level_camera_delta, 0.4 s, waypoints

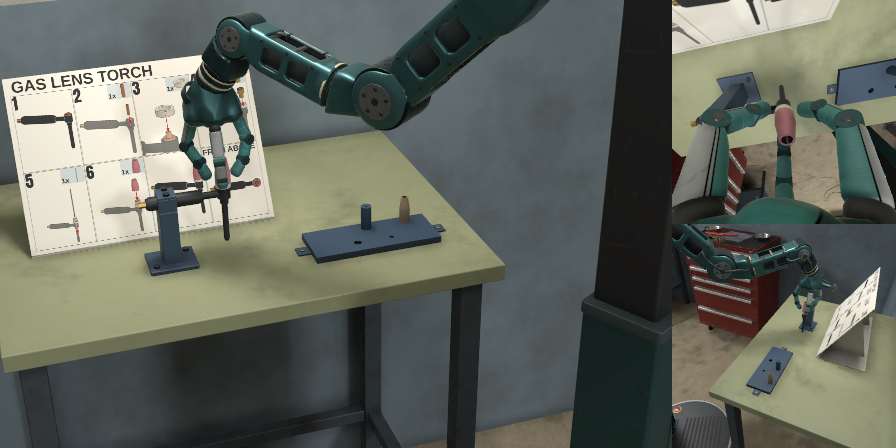R -200 763 1640, 6 100 -3, 92 -7 -37, 37, tips 0 -27 153, 23 13 152, -24 14 153. Base. Camera 1771, -1 46 89, 100 2 0

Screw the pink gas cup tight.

R500497500500500500505t500498500i501501500m497501500
